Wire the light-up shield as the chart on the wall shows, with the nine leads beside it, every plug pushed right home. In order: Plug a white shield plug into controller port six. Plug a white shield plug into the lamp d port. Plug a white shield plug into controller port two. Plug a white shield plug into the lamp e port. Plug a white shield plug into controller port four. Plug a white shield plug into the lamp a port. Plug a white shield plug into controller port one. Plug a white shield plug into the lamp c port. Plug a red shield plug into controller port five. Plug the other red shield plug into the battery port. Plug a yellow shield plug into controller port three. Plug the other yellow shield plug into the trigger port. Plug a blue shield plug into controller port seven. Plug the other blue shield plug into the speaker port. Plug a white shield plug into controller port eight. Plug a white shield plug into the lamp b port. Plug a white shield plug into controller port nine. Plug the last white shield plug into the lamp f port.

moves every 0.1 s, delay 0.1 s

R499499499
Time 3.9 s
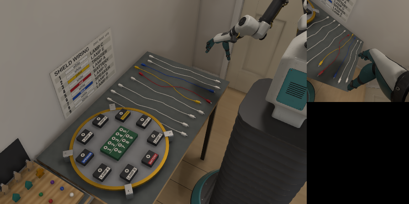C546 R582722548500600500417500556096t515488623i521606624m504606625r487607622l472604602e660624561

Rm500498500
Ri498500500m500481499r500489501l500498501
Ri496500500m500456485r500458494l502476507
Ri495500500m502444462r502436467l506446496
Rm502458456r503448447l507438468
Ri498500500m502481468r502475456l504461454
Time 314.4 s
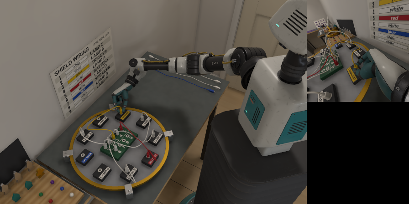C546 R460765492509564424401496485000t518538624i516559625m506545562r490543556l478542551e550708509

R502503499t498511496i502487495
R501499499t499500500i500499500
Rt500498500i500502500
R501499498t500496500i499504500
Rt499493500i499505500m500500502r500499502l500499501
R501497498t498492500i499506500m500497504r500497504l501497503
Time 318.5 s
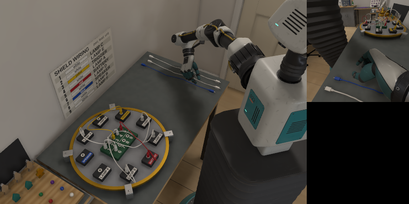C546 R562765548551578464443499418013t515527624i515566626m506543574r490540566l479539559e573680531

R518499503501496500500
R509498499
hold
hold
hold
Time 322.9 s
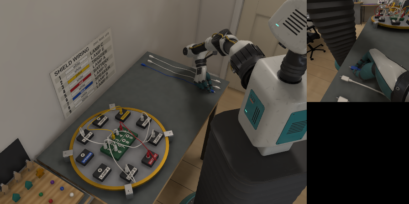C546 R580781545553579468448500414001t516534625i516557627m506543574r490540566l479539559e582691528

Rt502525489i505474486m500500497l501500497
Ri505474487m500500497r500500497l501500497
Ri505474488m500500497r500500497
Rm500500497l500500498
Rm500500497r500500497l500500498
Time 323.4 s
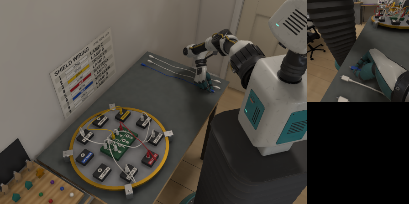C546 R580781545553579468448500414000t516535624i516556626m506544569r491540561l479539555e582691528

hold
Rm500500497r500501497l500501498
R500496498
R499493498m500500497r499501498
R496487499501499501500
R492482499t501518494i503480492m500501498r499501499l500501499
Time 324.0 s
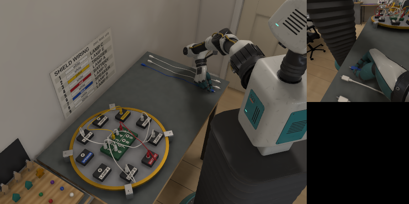C546 R580780545553579468448500415000t516535624i516556626m507544565r490541557l479540552e582690528

R483479495500498501500t500511497i502487495
R474480489498497501500m500501499r500501499
R461483481497494503500t504511497i496487495r500501499l500501499
R454487477497493504500t506512496i500488495r500502499
R455490477497493504500
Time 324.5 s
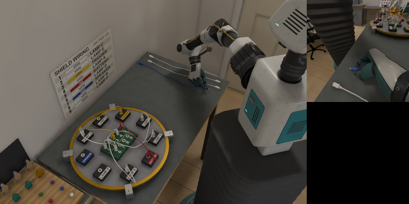C546 R569773541552580470453497412001t514534624i517556626m507545563r490542556l478542551e578680531

R463492481498494504500
R469492483498495504500t502514495i502486495
R470492484499495504500t501512496i502487496
R470491483498495504500
R470491482499495504500
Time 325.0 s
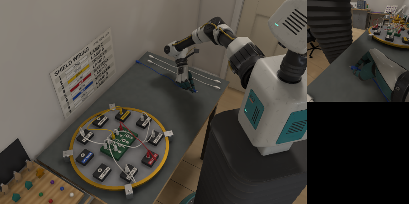C546 R552771534550582472463491408001t517535624i516557626m507545563r490543556l478542551e572678531

R471490482499495504500
R471490482499495504500
R471489482499495504500
R472488482499495505500
R472488481499495505500
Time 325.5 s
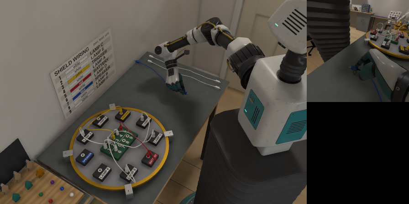C546 R538767526547584474471487405001t517535624i516557626m507545563r490543556l478542551e568678531

R473488482499495505500
R474488481499496505500
R474486481500496505500
R474486481500496505500
R474485480500495506500
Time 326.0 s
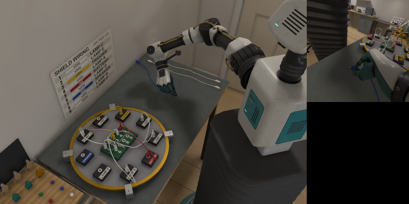C546 R525762519542588477480484403001t517535624i516557626m507545563r490543556l478542551e566678530

R475485479499495506500
R476484480500496506500
R477485480500496506500t500512497
R477484480500496506500
R477483479500496507500
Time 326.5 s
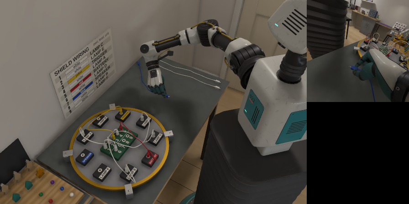C546 R513756510535591479488483402001t516535624i516556626m507545563r490543556l478542551e563679529

R477483479500497507500
R478483479501497507500
R478483479501497507500
R479482479501496507500
R479481479501497508500
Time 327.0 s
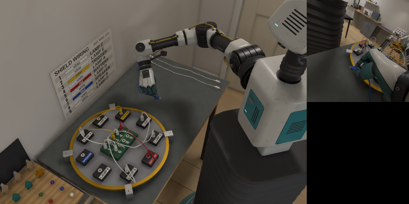C546 R501749501526595482496483402001t516535625i516557626m507545563r490543556l478542551e560680528

R480481478501497508500
R479480477502497509500
R474476470503496512500
R469471462504496516500
R467469456504496519500
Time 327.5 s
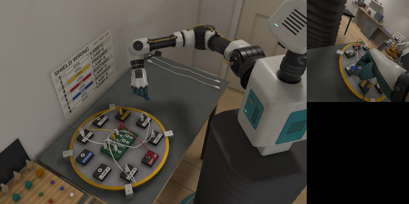C546 R490740490513598487504486401001t516535625i516557626m507545563r490543556l478542551e558683526

R469471455503497520500t500513495i502485494
R472475455502497521500t501516494i503483493
R476480456502498522500t501519493i503480492
R479486458501498523500t502521492i504479491
R482491460500498523500t502523491i505476490
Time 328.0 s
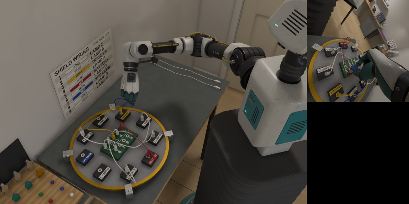C546 R475729470481598492512494401001t516535624i516556626m507545563r490543556l478542551e553690522

R484496461498498523500t502526489i505474487
R486501462498498523500
R489504464498499522500
R491507466497499522500t503525490i505475488
R494508470497500522500t502518493i503481492
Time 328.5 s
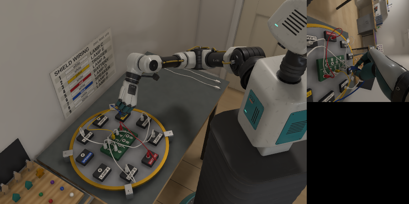C546 R467728453448584489517497401000t515535624i517556626m507545563r490543556l478542551e555704514

R496511473498501522500t502515495i502484494
R498515478499502520500t502512496i502488496
R500521484499502516500
R500530490499501512500
R500538494500501508500
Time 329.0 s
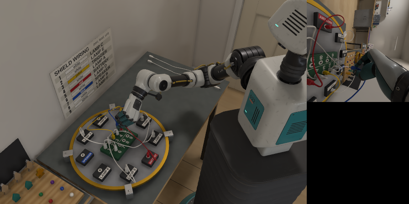C546 R464735443424564488515499401001t516535624i517557626m507545563r490543556l478542551e564720503

R500544496
R501544497
R502537498
R502529499
R501518499
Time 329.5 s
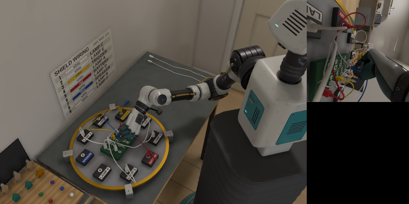C546 R464754442421560488515500401001t516535624i517557626m507545563r490543556l478542551e572730492

R500510499
R500503499
hold
hold
hold
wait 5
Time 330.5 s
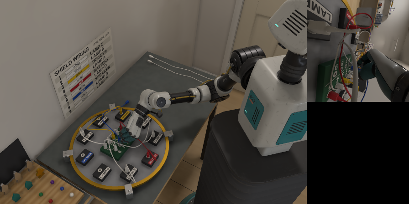C546 R464758442421560488515500401001t516535624i517557626m507545563r490543556l478542551e573731490

R501500500
R501500501
hold
hold
Rt502511497i501486495
hold
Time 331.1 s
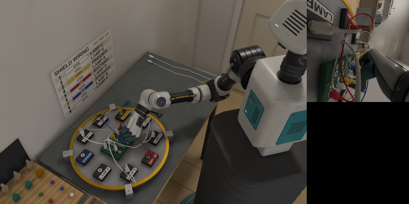C546 R464758442421561488515500401001t516535624i517557626m507545563r490543556l478542551e574730490

hold
Rt503513496i502487495
hold
R500500499499500500500
R500502499498500499500
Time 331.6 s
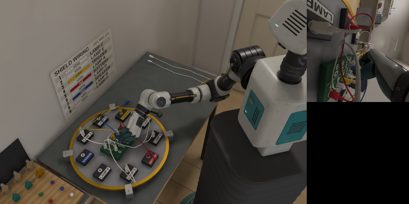C546 R464758442421560488515500401001t517534624i516556626m507545563r490543556l478542551e574730490

R499505499497500499500
R499506498497500499500
R499507499497500499500t500513496i502488496
R500507499
R500506500t499512496i502486495
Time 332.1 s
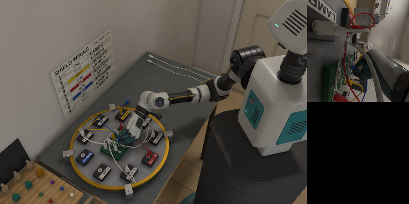C546 R464761442422561486515495401001t517534624i516556626m507545563r490543556l478542551e573730491

R501505500
R501505500t501514496i503483494
R501505500t502517494i504480492
R500504500t503519493i504478491
Rt503521492i502475489
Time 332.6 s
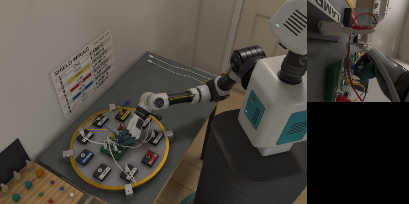C546 R464763442422561485515495401000t513536624i521556627m507545563r490543556l478542551e573730490

Rt505523491i499473487
Rt506524490i503472486
Ri503471486
hold
hold
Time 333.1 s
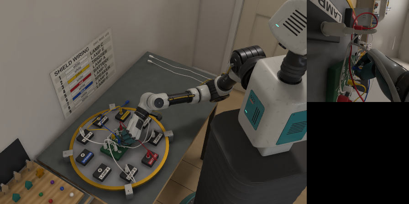C546 R464763442422561485515495401000t511536624i516556626m507545563r490543556l478542551e573730490

R500502501
R499504502
R499505503
R498506503
R497507502
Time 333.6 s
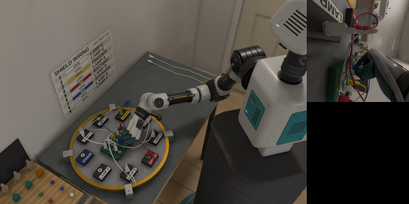C546 R464763443422561485515494401000t511537623i517557626m507545563r490543556l478542551e573730491

R497508501
R498508500
R499508500
R500508501
R501508501
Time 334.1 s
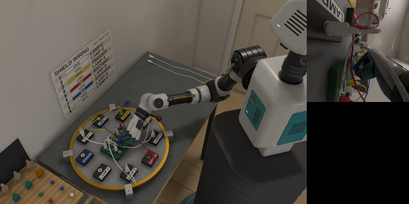C546 R464764442422560485515494401000t510537623i517557626m507545563r490543556l478542551e573731490

R502508503
R501508504
R499508505
R498508505
R496508504
